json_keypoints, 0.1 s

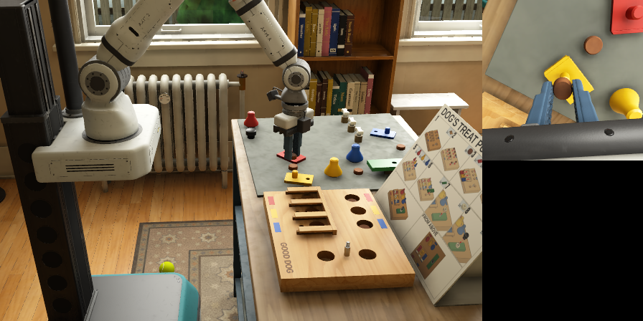R 535 -69 87, 0 0 -100, 73 68 0, 23. Base. Camera 364 -1428 751, 2 89 -45, 100 -2 0
{"arm": {"points": [535.7, -69.4, 207.0, 519.6, -83.5, 87.0, 550.8, -54.6, 87.0]}, "base": [0.0, 0.0, 0.000]}

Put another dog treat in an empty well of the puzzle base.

{"arm": {"points": [544.2, -122.2, 212.5, 525.6, -132.4, 92.6, 561.6, -111.7, 92.4]}, "base": [0.1, 0.0, 0.000]}
